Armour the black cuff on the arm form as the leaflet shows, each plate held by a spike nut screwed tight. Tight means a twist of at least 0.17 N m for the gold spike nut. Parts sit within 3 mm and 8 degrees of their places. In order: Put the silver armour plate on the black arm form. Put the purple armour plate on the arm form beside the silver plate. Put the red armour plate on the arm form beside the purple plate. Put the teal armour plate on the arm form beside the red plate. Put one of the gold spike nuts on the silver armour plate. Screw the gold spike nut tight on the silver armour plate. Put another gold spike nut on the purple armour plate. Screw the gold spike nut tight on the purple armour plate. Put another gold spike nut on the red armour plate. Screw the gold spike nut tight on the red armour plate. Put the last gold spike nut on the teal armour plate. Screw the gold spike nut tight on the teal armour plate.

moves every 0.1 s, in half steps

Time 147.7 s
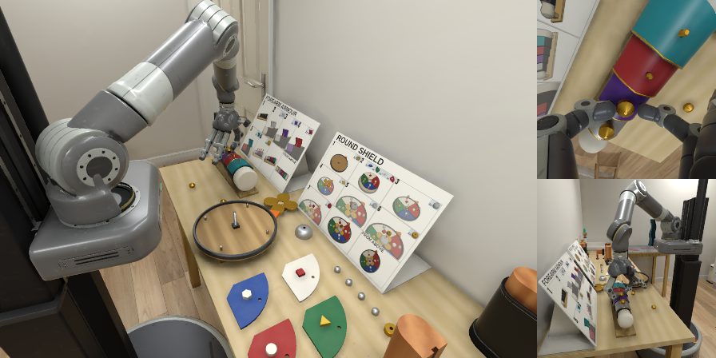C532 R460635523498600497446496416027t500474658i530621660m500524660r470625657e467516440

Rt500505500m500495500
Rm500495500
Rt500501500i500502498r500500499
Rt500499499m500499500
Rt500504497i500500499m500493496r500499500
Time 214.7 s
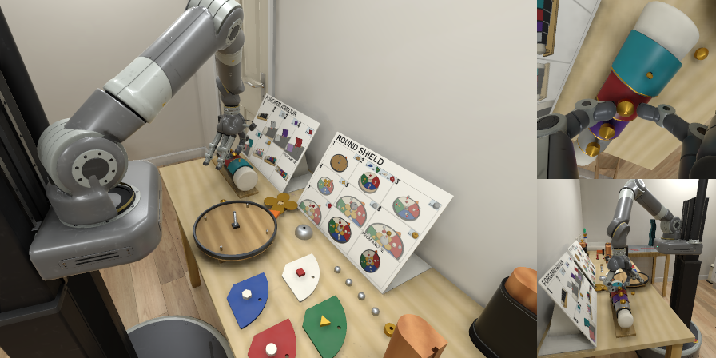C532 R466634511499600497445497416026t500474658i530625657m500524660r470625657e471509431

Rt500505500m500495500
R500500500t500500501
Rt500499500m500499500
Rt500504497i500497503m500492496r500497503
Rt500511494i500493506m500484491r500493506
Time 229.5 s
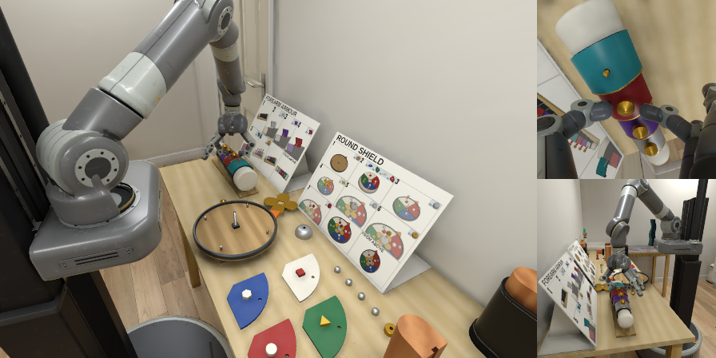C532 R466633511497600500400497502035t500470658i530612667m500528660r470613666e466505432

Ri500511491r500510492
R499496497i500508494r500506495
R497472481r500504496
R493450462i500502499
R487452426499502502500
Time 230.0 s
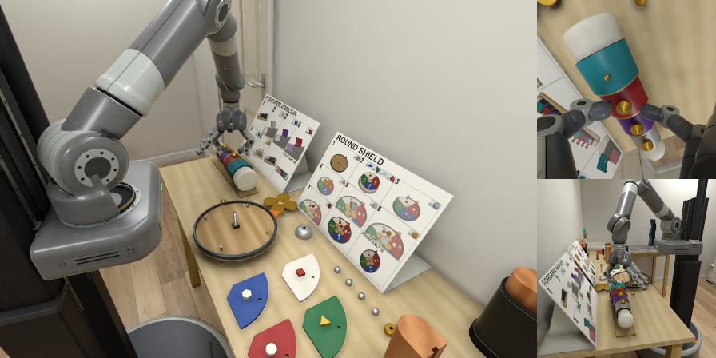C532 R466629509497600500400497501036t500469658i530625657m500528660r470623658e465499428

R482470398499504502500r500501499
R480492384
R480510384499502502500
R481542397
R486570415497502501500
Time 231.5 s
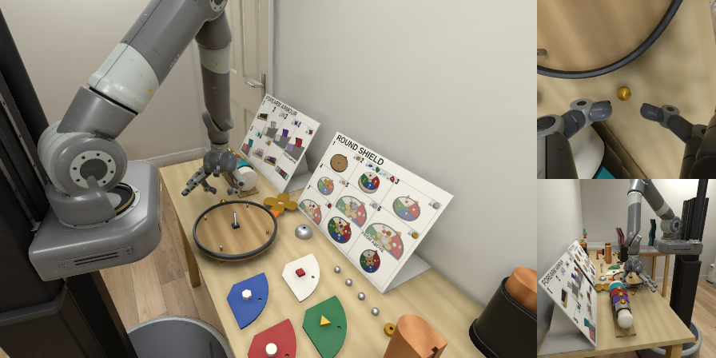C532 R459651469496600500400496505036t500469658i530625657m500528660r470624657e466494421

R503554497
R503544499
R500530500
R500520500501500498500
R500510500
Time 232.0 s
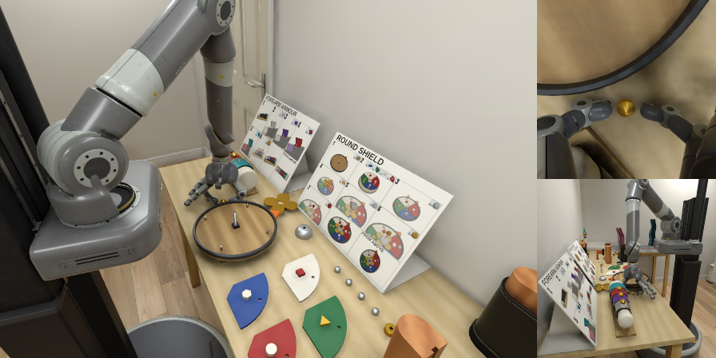C532 R459661469496600500400496505036t500469657i530625657m500528660r470624657e468501428

hold
hold
Rt500505500m500495500
hold
hold
Rt500503500m500495500
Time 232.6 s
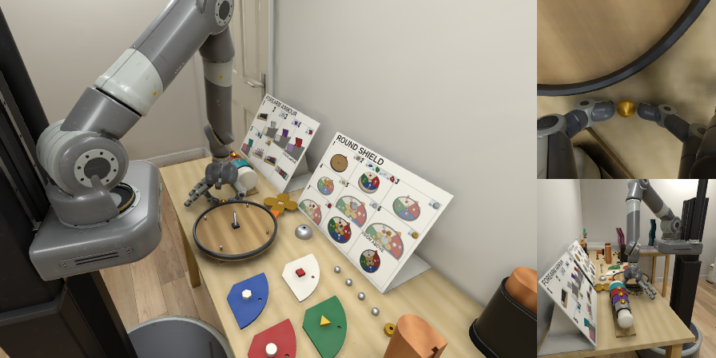C532 R459661469496600500400496505029t500472657i530625657m500524660r470624657e467501428

Rm500495500
Rt500502500m500495500
Rt500503500m500495500
Rt500499500m500499499
Rt500501499i500497503m500497498r500497503
Rt500502499i500493506m500495497r500493506
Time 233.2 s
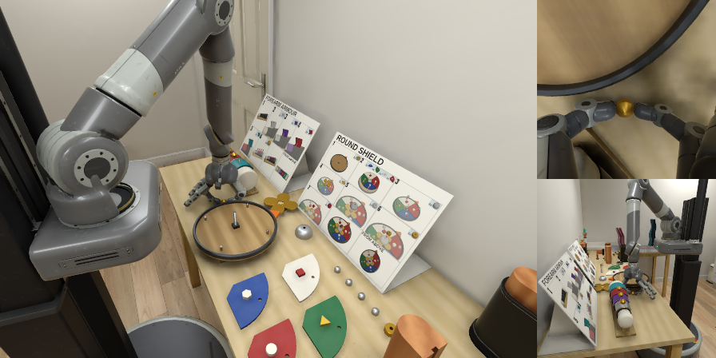C532 R459661469496600500400496505022t500474657i530624658m500520660r470624657e467501428

Ri500493506r500492506
Rt500504499i500492506m500495498r500492506
Ri500492506r500492506
Ri500492506r500492505
Ri500492505m500495498r500492505
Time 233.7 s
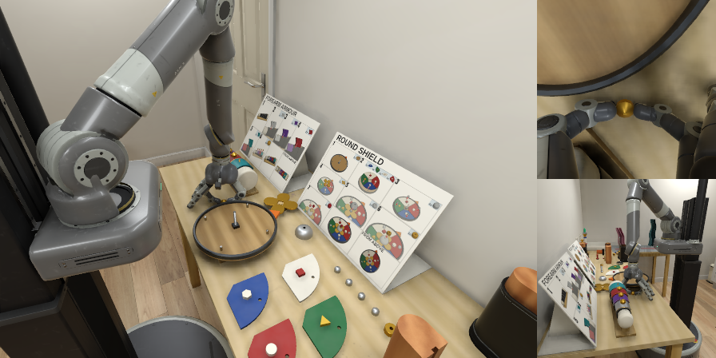C532 R459661469496600500400496505021t500475657i530614666m500519659r470613666e467502428

Ri500492505r500492505
Ri500492505r500492505
R503498499i500492505r500492505
R503490499
R503472499i500492505r500492505
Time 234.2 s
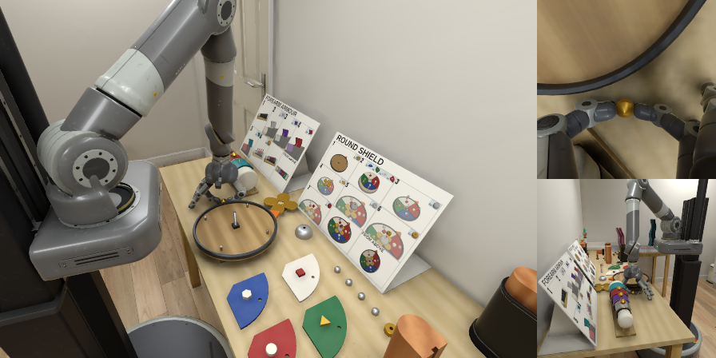C532 R459660468495600500400495505021t500475657i530606671m500519659r470605671e468501427

R502448501i500493504r500492504
R501420503501498498500r500492504
R503394508500492500500
R512388527498474499500
R524400555497450501500
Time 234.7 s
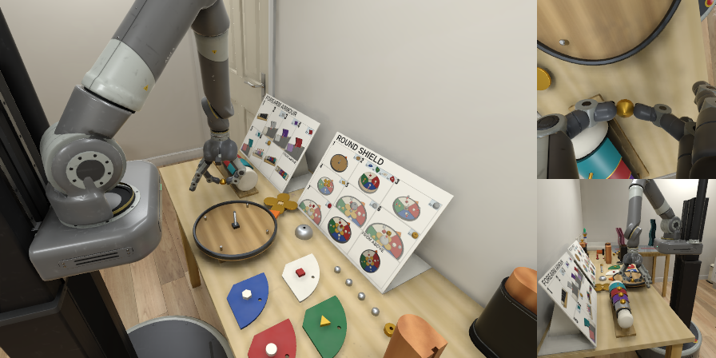C532 R460636471497600501400497495021t500475657i530600675m500519659r470595676e465488412

R531428578497432501500
R538460587497422501500
R535482584499424502500
R531494578500432500500
R525500562501444498500
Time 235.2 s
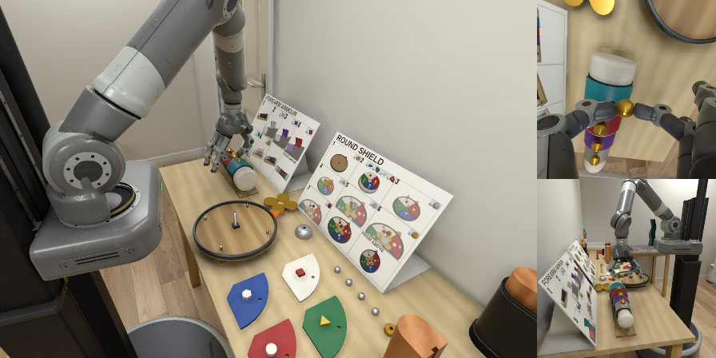C532 R469625493497600497426496433021t500475657i530600675m500519659r470595676e473496416

R517502545501458498500
R512500527500476500500i500498500m500495499
R506500511500490500500
R499500502503498499500i500498501
Ri500497501
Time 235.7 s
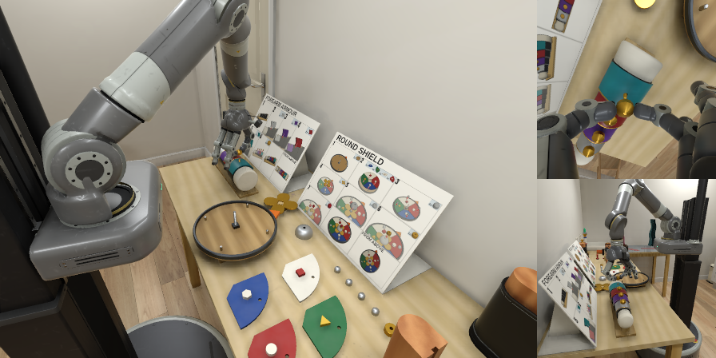C532 R472625500498600496442496419021t500475657i530597675m500519660r470595676e475501420

R501498498
R501508498
R502520496
R500524496
R501518498
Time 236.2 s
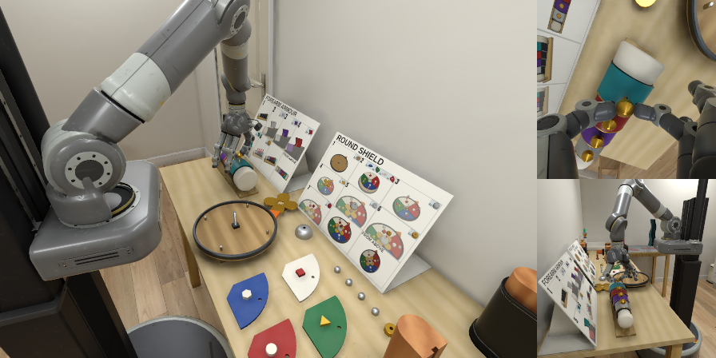C532 R472629499498600497442496419021t500475657i530594676m500519660r470595676e476502421

R500510500
hold
hold
hold
R500504500
R500510500
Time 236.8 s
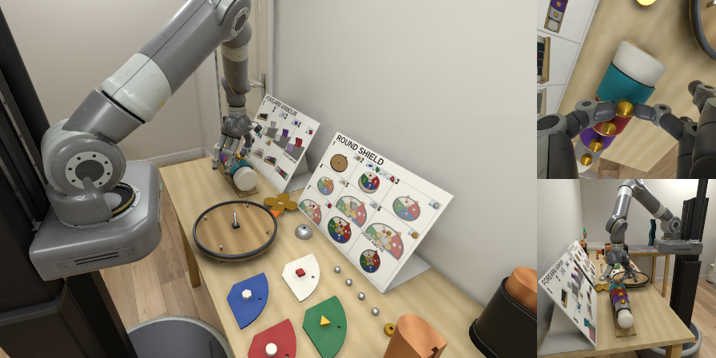C532 R472630499498600497442496419021t500475657i530594676m500519660r470595676e476503421

R500512500
R500508500500502500500
R500504500500514500500
R500502500500526500500
R500502500500532500500
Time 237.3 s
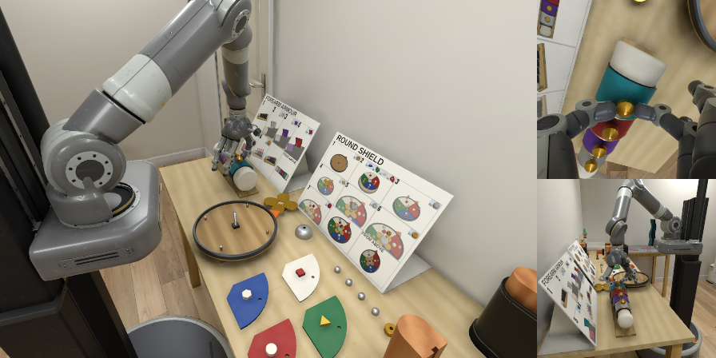C532 R472632499498600497436496423020t500475657i530594676m500519660r470595676e476504422

R500500500500534500500
R500500500500534500500
R500502500500534500500
R500502500499534502500
R500500500499532502500
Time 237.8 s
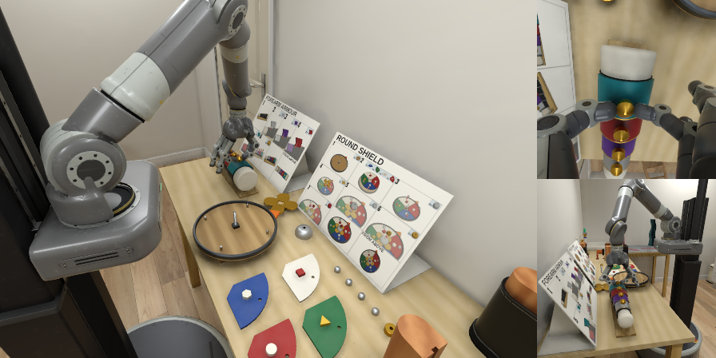C532 R472632499497600498414496448020t500475657i530594676m500519660r470595676e474503423

R500500500500520500500
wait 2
Rt500502499m500496498
Rt500501500m500498500
Rt500499500m500501500
Rt500498500m500502500
Rt500497500m500503500
hold
Rm500501500
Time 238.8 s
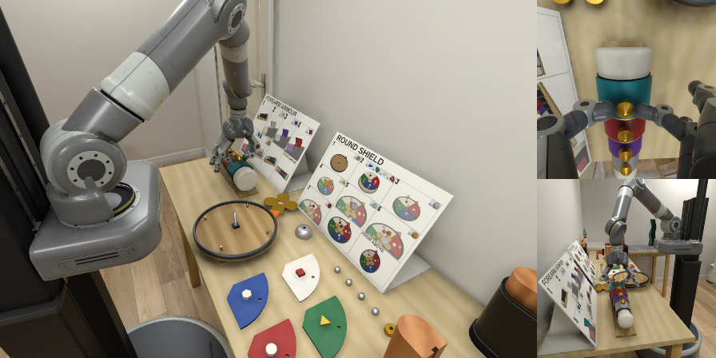C532 R472633499496600498409496459026t500473657i530594676m500522661r470595676e474502423

Rt500501500i500513493m500502499r500513493
Ri500520489r500520489
Rt500502501r500522486
Ri500514491m500501500r500516489
Ri500512491r500510492
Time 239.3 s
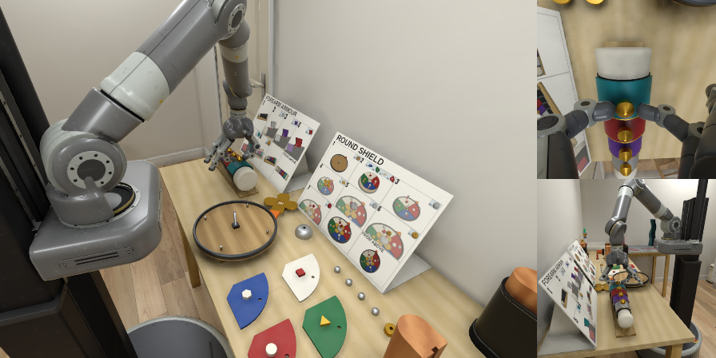C532 R472633499496600498409496459027t500474658i530614665m500524660r470617663e474502423

hold
R503500499i500505496
R517498492502500496500
R529496489503500493500
R519496502502500495500r500501499
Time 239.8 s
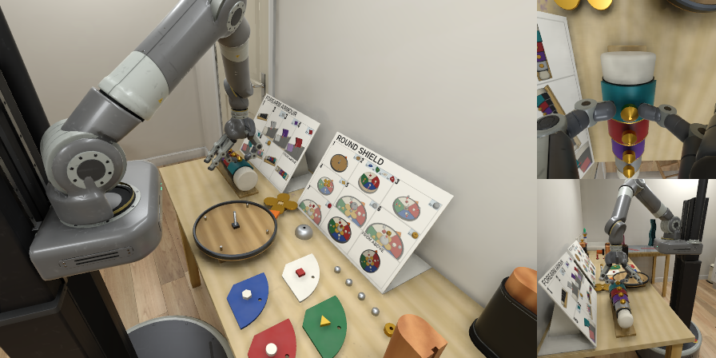C532 R475632498499600499409499459029t500474658i530623658m500526661r470623659e474501422

R504500520
R497502536m500495499
R491500540m500492498
R466500513m500489497
R444500479m500490497
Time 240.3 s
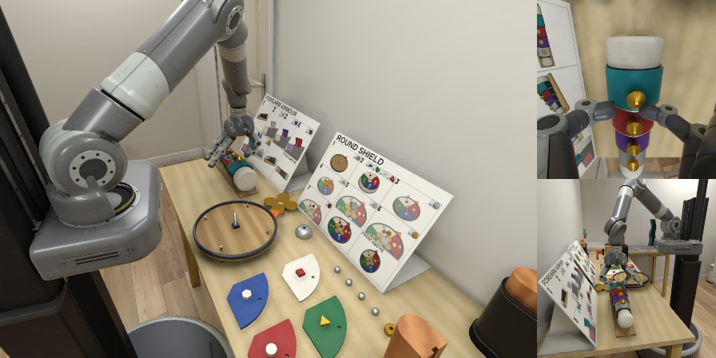C532 R472632504500600499409500459027t500474658i530623658m500524660r470623658e472503425

R465498467i500501499m500497499
R504498467m500501500r500501500
R514504454t500505498m500503501
R512504448t500507497
R531502481t500510496
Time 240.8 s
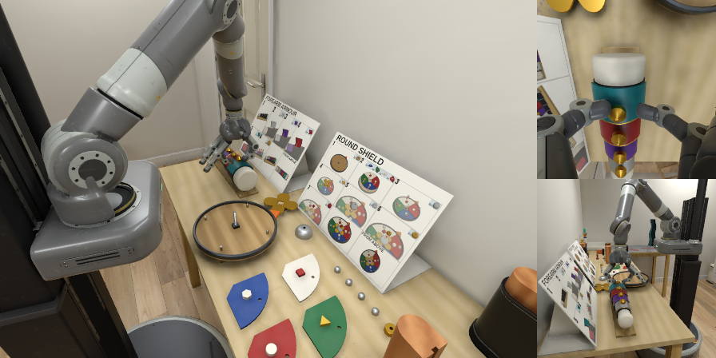C532 R471632494500600500409500459031t500469660i530624658m500523660r470624657e472498420

R552500521t500509496
R535502533t500504499
R497502531t500499501
R483498543m500496499
R484500545m500492498
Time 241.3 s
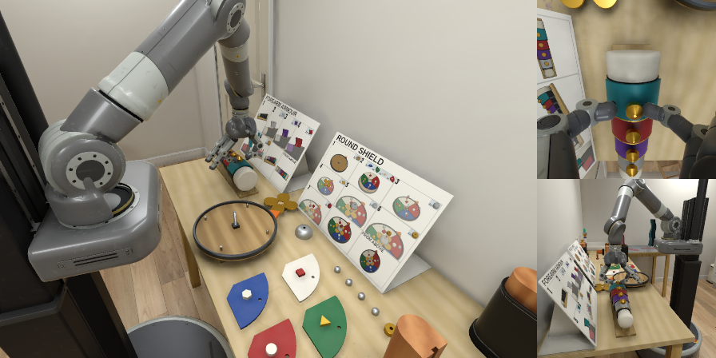C532 R476632500499600499409499459032t500476657i530624657m500531662r470624657e473503424

R467500514m500490496
R444500477m500491496
R463498466m500497499
R502500466m500501501
R514504454t500505498
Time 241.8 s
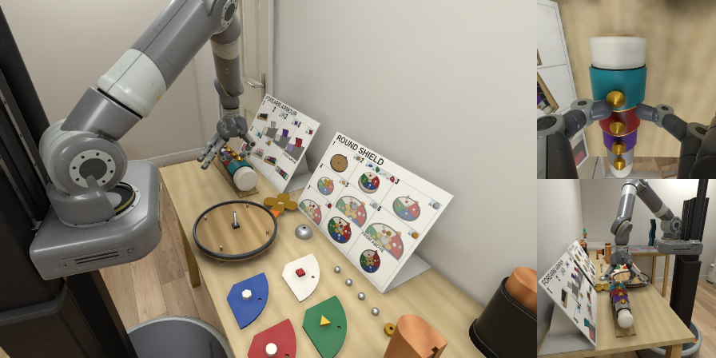C532 R469632500501600500409501458030t500468660i530624657m500522659r470624657e470500423

R513504447t500507497m500502501
R531502481t500509496
R552502521t500509496
R535502533t500504499
R497500531t500500501
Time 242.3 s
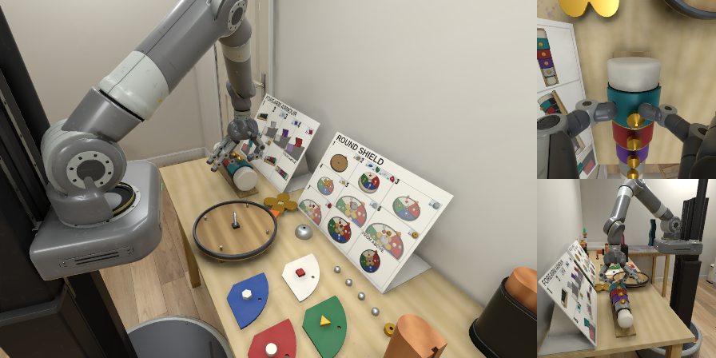C532 R478633497499600499409499459028t500476656i530624657m500528661r470624657e474502421

R484498541t500498501
R486500546t500498501m500492498
R467500516m500490496
R444498477m500491496
R464498464m500497499
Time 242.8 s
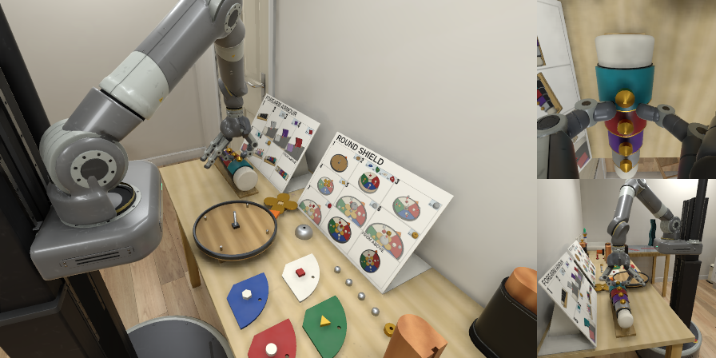C532 R469633502500600500409500459025t500474658i530624657m500522659r470624657e470501425

R504500467i500501499m500501501
R514504454t500505498m500502501
R507502446t500507498m500502501
R494502464t500509497
Rt500509496
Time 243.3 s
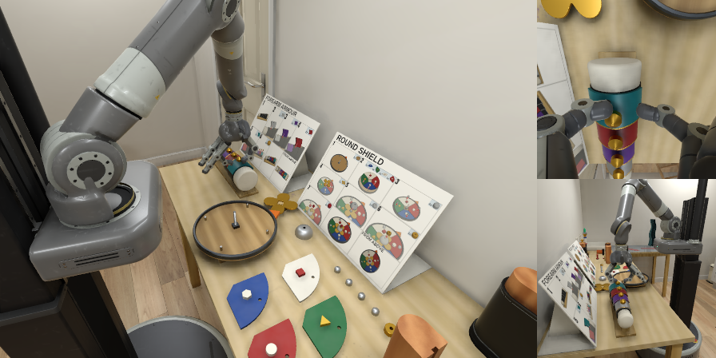C532 R470632493500600500409500459029t500470659i530625657m500523660r470624657e471497420

Rt500508496
Rt500508497
hold
R503500508
R536500523
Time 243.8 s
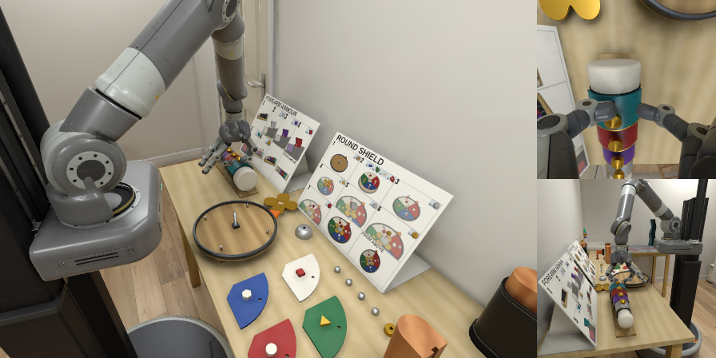C532 R471633493500600499408499460025t500475658i530625657m500523660r470624657e472498420

R554498535
R526500536t500499500
R491500533t500496502r500501499
R484498545t500495502
R484500541m500492497
